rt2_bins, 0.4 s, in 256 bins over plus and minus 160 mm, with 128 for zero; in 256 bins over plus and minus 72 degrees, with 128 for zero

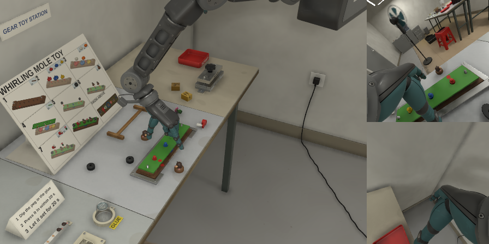R 560 25 200, -1 32 -95, 74 -64 -22, 72, tips 15 -12 123, 16 105 124, 6 44 75, -10 40 66. L 181 681 46, -2 -1 -100, 97 25 -2, 72, tips 15 12 123, 15 -106 124, 6 -44 75, -10 -40 66. Base. Camera -514 1403 862, 52 -61 -59, -75 -66 1

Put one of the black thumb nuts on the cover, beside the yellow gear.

0 128 128 128 128 128 128 64 128 128 128 128 128 128 128 128 128 128 128 128 130 131 140 130 126 138 123 128 114 127 128 138 129 128 128 128 128 128 128 128 128 128
